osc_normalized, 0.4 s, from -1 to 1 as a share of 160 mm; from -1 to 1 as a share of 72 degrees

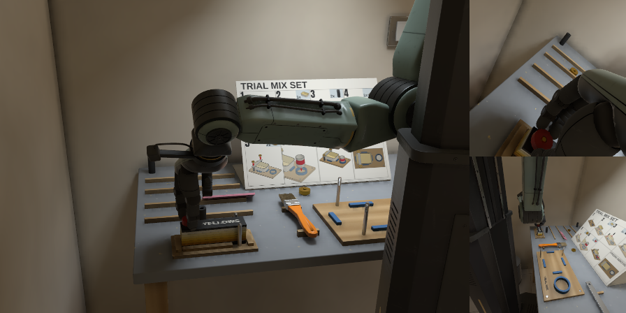R -4 484 73, -1 2 -100, 92 39 0, 24, tips 20 34 149, 31 78 150, 8 77 150, -13 52 68. Base. Camera -764 297 472, 93 12 -33, 13 -99 1

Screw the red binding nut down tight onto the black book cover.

[0.003, 0.001, 0.000, -0.002, 0.003, 0.387, 0.41, 0.001, -0.035, 0.000, 0.001, 0.038, 0.000, 0.000, 0.049, 0.000, 0.000, -0.007, 0.012, 0.000, 0.000, 0.000]
